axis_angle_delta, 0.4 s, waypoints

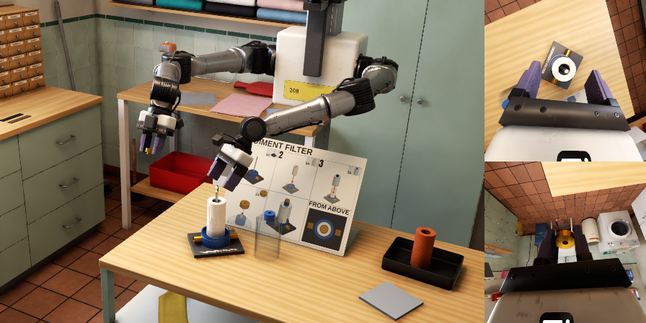R 752 -280 291, 42 -2 -91, 1 100 -2, 29. L 694 -82 216, 46 -33 -82, -59 -81 0, 76. Base. Camera 2103 528 911, -86 -34 -38, -38 92 5

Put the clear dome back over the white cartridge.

right position: 0.0 0.0 0.0; gripper: 1.7
left position: -1.7 6.6 2.5; rotation: 0.09 0.14 0.99 10.5; gripper: 9.4
base: 0.0 0.0 0.0
